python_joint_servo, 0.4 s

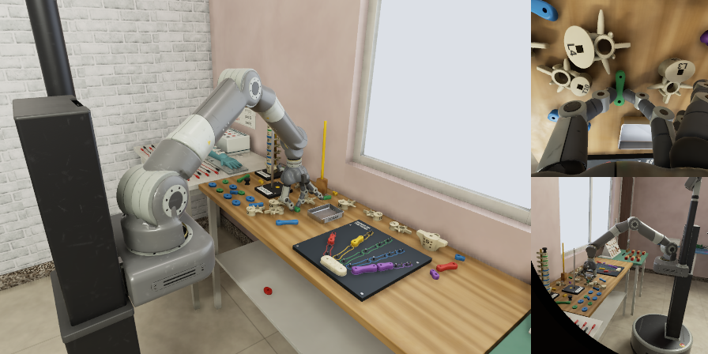R joints -25 55 -3 75 -13 54 8, 688 265 25, 6 0 -100, 100 0 6, 9, tips 0 -17 176, 30 120 161, 0 15 178, -30 118 163. Torso joints 709. Base. Camera -127 -684 644, 53 76 -37, 82 -58 0
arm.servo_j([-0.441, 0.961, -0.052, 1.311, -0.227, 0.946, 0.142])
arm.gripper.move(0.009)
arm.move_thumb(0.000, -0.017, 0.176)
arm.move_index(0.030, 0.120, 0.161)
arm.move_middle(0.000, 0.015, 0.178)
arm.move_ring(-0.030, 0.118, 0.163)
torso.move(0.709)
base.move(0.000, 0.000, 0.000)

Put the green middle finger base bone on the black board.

arm.servo_j([-0.443, 0.941, -0.054, 1.314, -0.232, 0.964, 0.137])
arm.gripper.move(0.000)
arm.move_thumb(0.000, -0.014, 0.176)
arm.move_index(0.030, 0.115, 0.165)
arm.move_middle(0.000, 0.012, 0.177)
arm.move_ring(-0.030, 0.114, 0.166)
